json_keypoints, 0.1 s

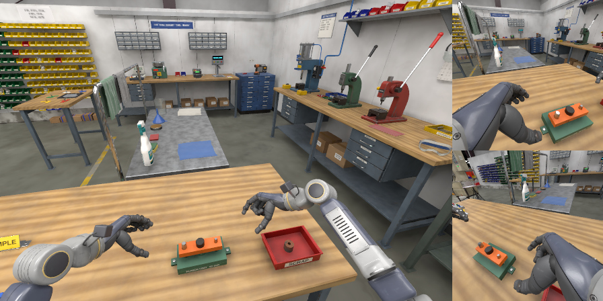R 566 -198 140, -15 63 -76, 97 22 0, 47, tips 15 4 124, 15 89 125, 7 43 74, -10 40 66, -21 39 60. L 552 127 154, 11 -61 -78, -99 0 -14, 76, tips 15 -2 125, 21 -92 126, 4 -92 126, -12 -92 121, -28 -94 108. Base. Camera 123 -19 654, 86 -18 -48, -21 -98 0
{"right": {"points": [583.3, -273.5, 231.4, 533.2, -205.5, 139.9, 598.2, -190.7, 139.7], "thumb": [15.2, 4.2, 124.3], "index": [14.8, 88.8, 125.1], "middle": [6.5, 43.1, 73.7], "ring": [-9.7, 40.5, 65.8], "little": [-20.9, 38.6, 59.6]}, "left": {"points": [538.4, 200.4, 247.6, 504.8, 126.7, 147.0, 599.4, 126.9, 160.7], "thumb": [14.8, -1.6, 124.8], "index": [20.9, -92.3, 125.8], "middle": [4.1, -91.9, 125.5], "ring": [-12.4, -92.3, 121.3], "little": [-27.8, -93.6, 107.6]}, "base": [0.0, 0.0, 0.000]}

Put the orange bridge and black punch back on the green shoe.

{"right": {"points": [583.1, -273.8, 231.6, 533.1, -205.7, 140.1, 598.1, -190.8, 139.9], "thumb": [15.2, 4.4, 124.3], "index": [14.8, 89.0, 125.1], "middle": [6.5, 43.7, 73.1], "ring": [-9.7, 40.5, 66.0], "little": [-21.5, 38.7, 58.9]}, "left": {"points": [538.6, 200.0, 247.6, 505.0, 126.4, 146.9, 599.5, 126.6, 160.5], "thumb": [15.0, -0.9, 124.7], "index": [20.8, -92.5, 125.8], "middle": [4.2, -92.4, 125.5], "ring": [-12.4, -92.2, 121.1], "little": [-27.9, -93.7, 107.6]}, "base": [-0.2, -0.1, 0.000]}
